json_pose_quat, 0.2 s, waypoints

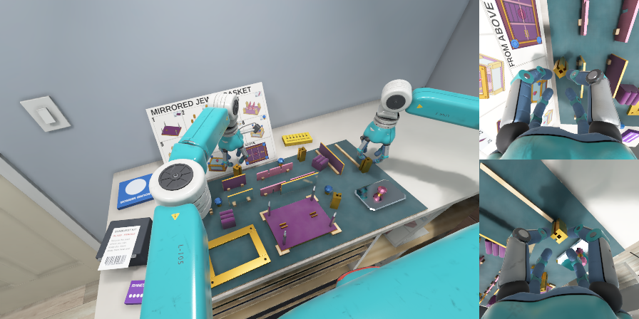R 470 -359 87, 0 0 -100, -100 9 0, 38, tips 0 -26 123, 26 0 123, 0 26 123, -26 0 123. L 626 68 105, 7 -6 -100, -76 -64 -1, 33, tips 0 23 123, 23 0 123, 0 -23 123, -23 0 123. Base. Camera 92 191 611, 71 -19 -68, -33 -94 -9
{"right": {"position": [0.470, -0.359, 0.087], "rotation": [0.000, -0.674, 0.739, 0.000], "gripper": 0.038, "thumb": [0.000, -0.026, 0.123], "index": [0.026, 0.000, 0.123], "middle": [0.000, 0.026, 0.123], "ring": [-0.026, 0.000, 0.123]}, "left": {"position": [0.626, 0.068, 0.105], "rotation": [0.014, 0.906, -0.421, 0.044], "gripper": 0.033, "thumb": [0.000, 0.023, 0.123], "index": [0.023, 0.000, 0.123], "middle": [0.000, -0.023, 0.123], "ring": [-0.023, 0.000, 0.123]}, "base": [0.000, 0.000, 0.000]}

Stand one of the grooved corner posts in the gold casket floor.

{"right": {"position": [0.470, -0.360, 0.067], "rotation": [0.000, -0.672, 0.740, 0.002], "gripper": 0.028, "thumb": [0.000, -0.021, 0.123], "index": [0.021, 0.000, 0.123], "middle": [0.000, 0.021, 0.123], "ring": [-0.021, 0.000, 0.123]}, "left": {"rotation": [0.012, 0.909, -0.415, 0.045]}, "base": [0.001, 0.000, 0.000]}
